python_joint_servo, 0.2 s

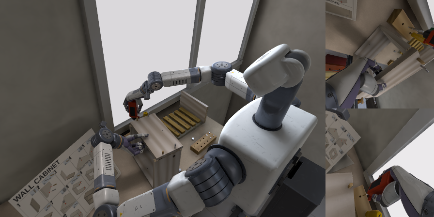R joints 84 19 -94 72 73 -45 22, 680 16 259, 3 5 -100, 78 62 5, 36, tips 15 18 124, 21 69 126, 4 69 125, -12 60 121, -28 63 109. L joints 36 39 -38 92 102 -85 105, 484 93 252, -30 -95 1, -1 1 100, 27, tips 15 -26 125, 23 -67 125, 7 -68 126, -10 -40 66, -21 -39 59. Torso joints 921. Base. Camera -71 545 1031, 54 -55 -64, -69 -73 4
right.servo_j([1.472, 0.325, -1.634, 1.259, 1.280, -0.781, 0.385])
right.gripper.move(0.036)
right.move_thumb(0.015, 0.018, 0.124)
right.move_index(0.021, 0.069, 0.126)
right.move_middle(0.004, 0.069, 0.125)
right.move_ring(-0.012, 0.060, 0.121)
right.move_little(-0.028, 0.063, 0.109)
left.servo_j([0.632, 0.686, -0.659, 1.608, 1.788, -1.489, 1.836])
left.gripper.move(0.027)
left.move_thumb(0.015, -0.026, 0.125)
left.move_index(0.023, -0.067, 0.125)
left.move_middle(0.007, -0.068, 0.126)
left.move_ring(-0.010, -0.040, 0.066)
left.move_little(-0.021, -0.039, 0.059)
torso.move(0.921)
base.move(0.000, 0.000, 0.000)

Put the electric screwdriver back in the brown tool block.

right.servo_j([1.458, 0.311, -1.653, 1.237, 1.252, -0.756, 0.418])
right.gripper.move(0.021)
right.move_thumb(0.014, 0.052, 0.114)
right.move_index(0.020, 0.046, 0.118)
right.move_middle(0.004, 0.055, 0.120)
right.move_ring(-0.012, 0.057, 0.120)
left.servo_j([0.632, 0.688, -0.659, 1.615, 1.789, -1.488, 1.842])
left.move_index(0.023, -0.068, 0.125)
torso.move(0.919)
